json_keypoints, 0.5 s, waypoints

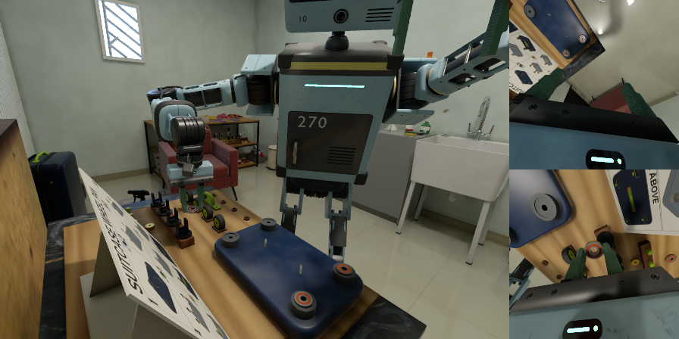R 385 -358 135, 0 0 -100, 61 -79 0, 32. L 485 117 513, 0 0 -100, 0 100 0, 110. Base. Camera 929 -75 439, -93 -19 -31, -21 98 3
{"right": {"points": [385.3, -358.2, 255.2, 368.8, -337.6, 135.2, 400.8, -379.2, 135.1]}, "left": {"points": [484.4, 116.9, 632.5, 484.4, 181.7, 512.5, 484.7, 51.7, 512.6]}, "base": [0.0, 0.0, 0.000]}

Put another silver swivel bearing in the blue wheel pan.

{"right": {"points": [400.5, -249.5, 233.6, 382.3, -233.7, 113.7, 418.5, -264.7, 113.6]}, "left": {"points": [484.3, 117.1, 632.7, 484.3, 181.9, 512.5, 484.6, 51.9, 512.8]}}
